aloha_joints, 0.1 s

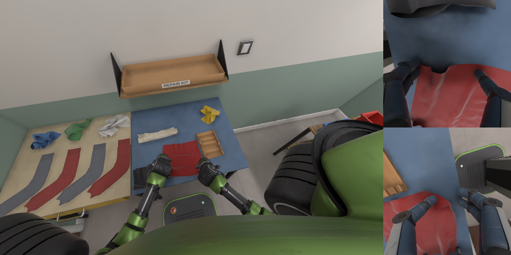R joints -35 -32 119 -32 -61 -125, 290 -135 804, 0 0 -100, -98 18 0, 39, tips 0 -29 146, 12 27 146, -12 27 146. L joints -33 -18 109 -25 -59 -139, 371 81 796, -1 0 -100, 100 3 -1, 106, tips 0 62 146, 12 -61 147, -12 -61 147. Torso joints 678. Base. Camera 98 -16 1669, 51 -12 -85, -23 -97 0
[-0.571, -0.313, 1.902, -0.438, -1.034, -2.424, 0.84, 0.000, 0.062, 0.146, 0.012, -0.061, 0.147, -0.012, -0.061, 0.147, -0.619, -0.564, 2.084, -0.561, -1.060, -2.181, 0.31, 0.000, -0.029, 0.146, 0.012, 0.027, 0.146, -0.012, 0.027, 0.146, 0.678, 0.000, 0.000, 0.000]

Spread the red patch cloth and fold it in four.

[-0.571, -0.312, 1.901, -0.437, -1.035, -2.424, 0.83, 0.000, 0.062, 0.146, 0.012, -0.061, 0.147, -0.012, -0.062, 0.147, -0.605, -0.573, 2.114, -0.549, -1.071, -2.207, 0.30, 0.000, -0.028, 0.146, 0.012, 0.028, 0.147, -0.012, 0.028, 0.147, 0.678, 0.000, 0.000, 0.000]
